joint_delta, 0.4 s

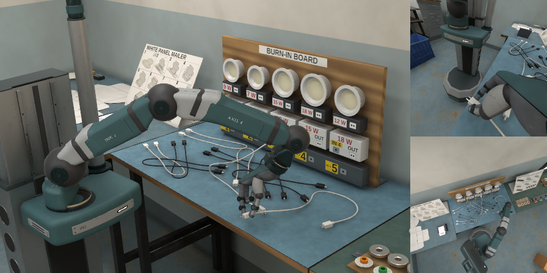R joints -41 52 62 101 -126, 461 300 49, 19 -48 -86, -98 1 -22, 5, tips 16 32 124, 16 60 125, 7 45 65. Torso joints 473. Base. Camera 1320 -673 802, -67 64 -38, 71 70 -5

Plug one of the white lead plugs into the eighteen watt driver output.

R503424598294879495t502515495i502485495m500500499 B500500500
